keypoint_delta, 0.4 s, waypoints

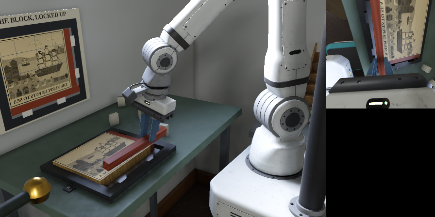R -53 377 765, -18 98 13, -79 -22 58, 19. Base. Camera 461, -1 37 93, 100 4 0

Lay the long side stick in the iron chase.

R494517488491497506506501493 B500500500
